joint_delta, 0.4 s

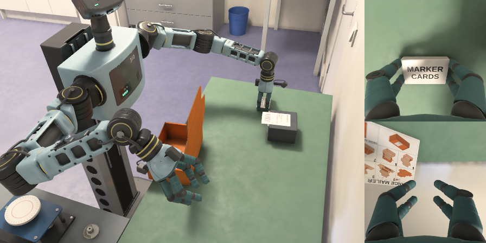R joints 83 88 -59 116 80 -72 -62, 519 -397 1159, 70 0 -71, 0 100 0, 34, tips 19 -25 131, 19 25 131, -19 25 131, -19 -25 131. L joints 60 47 -65 55 72 -80 99, 555 421 815, 0 0 -100, 6 -100 0, 82, tips 19 49 131, 19 -49 131, -19 -49 131, -19 49 131. Torso joints 698. Base. Camera 700 -822 1770, -32 69 -65, 93 37 -7

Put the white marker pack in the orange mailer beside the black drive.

R500501500500501501500499t500500500i500499500m500500500r500500500 L527529513552504449519485t500482500i500528498m500528498r500473499 B500500500
